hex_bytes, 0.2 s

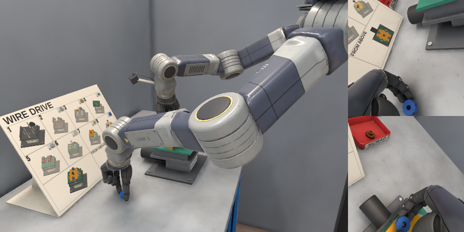R -41 349 871, -3 97 -22, 10 23 97, 19, tips 15 29 125, 24 63 125, 6 64 125, -10 42 56, -22 42 51. L -147 467 662, 5 99 -12, 40 -13 -90, 33, tips 15 -23 125, 24 -70 126, 6 -71 125, -10 -40 66, -22 -39 59. Base. Camera 486, 0 33 94, 100 0 0

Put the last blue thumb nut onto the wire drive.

7F47FF8027F18C8BD0F33800800800800800800800800800800800800800800800800800800800800800A86800800800800800800800800800800800800800800800800800800
